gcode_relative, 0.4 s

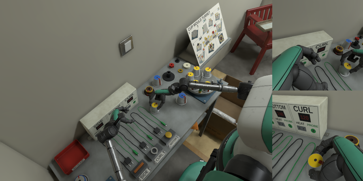R 530 -121 46, 0 64 -77, 100 0 0, 36, tips 15 20 124, 23 69 125, 6 72 125, -10 40 60, -21 40 54. L 555 71 163, -25 -66 -71, -94 35 0, 54, tips 15 -12 125, 24 -81 126, 7 -81 125, -10 -40 66, -22 -39 59. Base. Camera 145 384 1000, 45 -43 -78, -77 -63 -10

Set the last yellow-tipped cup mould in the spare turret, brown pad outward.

T1 G91 G1 X-1.1 Y-0.8 Z7.1 A0.3 B0.1 C-0.2 S21.6
T1 M100 (ring) 0.1 0.9 -2.3
T1 M100 (little) -0.1 0.6 -1.0
